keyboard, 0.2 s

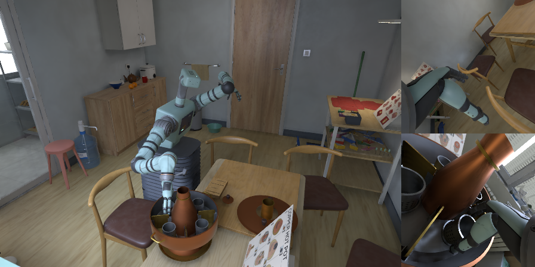R -151 760 875, -1 100 1, -5 1 -100, 74, tips 12 -4 105, 17 82 105, 3 83 105. L 261 589 1947, 0 100 1, -88 0 47, 81, tips 13 10 103, 18 -89 104, 3 -90 105. Base. Camera 1658, -1 42 91, 100 1 0

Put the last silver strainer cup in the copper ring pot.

R> r4 s1
